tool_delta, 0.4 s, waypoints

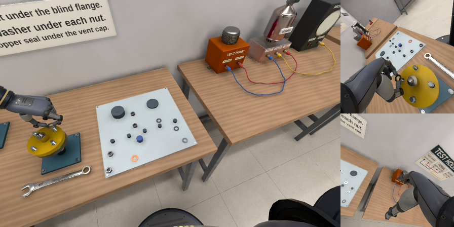R 215 94 397, 0 100 0, -17 0 99, 96, tips 15 -12 123, 21 106 124, 4 106 125, -13 107 122, -28 104 102. L -423 473 311, 0 100 0, -98 0 -21, 9, tips 18 -30 107, 18 -63 108, 6 -44 64, -10 -42 57, -22 -41 52. Camera 603, 0 79 61, 100 0 0

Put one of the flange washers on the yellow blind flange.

R500500500500500500500 L500501505500500500491t500497498i501506498m500500501r500500500l500500500
